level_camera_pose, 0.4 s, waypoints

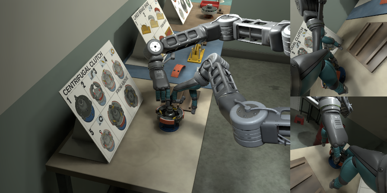R 84 743 1095, 9 99 -13, 16 -14 -98, 51, tips 16 2 125, 15 93 125, 6 44 74, -10 40 66. L 148 743 1058, -12 95 -28, 92 0 -39, 56, tips 15 2 124, 15 -95 125, 6 -43 74, -10 -40 66. Base. Camera 802, 0 55 84, 100 -1 0
R521686524509599487516486402051t500500500i500500500m500500500r500500500 L537686514488595472592500461056t500500500i500500500m500500500r500500500 B500500500

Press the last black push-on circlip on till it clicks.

R521685524509599487516486402049i500494500m500500501 L536685514488595472592500462055i497503501
